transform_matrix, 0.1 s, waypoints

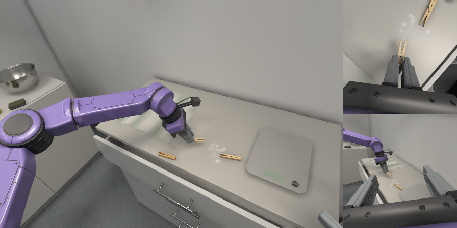R 461 -226 294, 59 80 -7, 78 -54 32, 94. L 631 147 63, 24 -32 -92, -86 -51 -5, 12. Camera 239 -94 592, 59 46 -66, 53 -84 -11
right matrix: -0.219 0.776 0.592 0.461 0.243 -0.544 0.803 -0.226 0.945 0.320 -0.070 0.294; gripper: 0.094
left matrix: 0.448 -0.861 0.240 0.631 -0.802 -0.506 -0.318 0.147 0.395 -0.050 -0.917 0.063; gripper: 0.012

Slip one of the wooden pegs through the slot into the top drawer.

right matrix: -0.219 0.776 0.592 0.461 0.243 -0.544 0.803 -0.225 0.945 0.320 -0.070 0.294
left matrix: 0.281 -0.952 0.123 0.578 -0.931 -0.301 -0.204 0.106 0.232 -0.058 -0.971 0.073; gripper: 0.000
